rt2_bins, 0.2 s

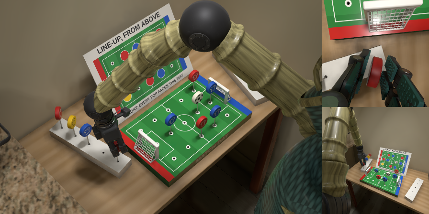R 713 0 122, -10 -16 -98, -86 51 0, 29. Camera 10 686 1462, 39 -52 -76, -79 -61 0

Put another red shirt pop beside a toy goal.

0 128 128 127 128 128 128 188
